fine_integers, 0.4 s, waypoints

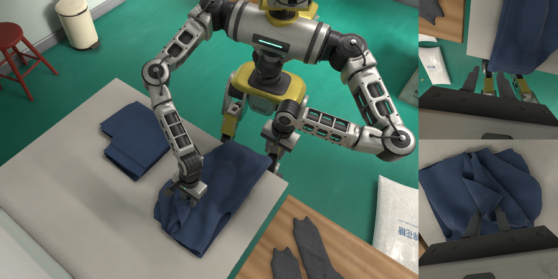R 533 -78 43, 14 1 -99, -20 -98 -4, 31. L 291 128 157, 1 0 -100, -20 -98 -1, 40. Base. Camera 904 156 1052, -52 -23 -82, -43 90 2
53275,-7837,4313,-30944,3119,-2225,3063,29064,12824,15694,-31202,3118,-173,3951,0,0,0

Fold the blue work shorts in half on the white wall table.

53320,-7907,4839,-30867,3128,-2409,3052,29039,12730,15668,-31202,3122,-173,3951,-6,-2,0
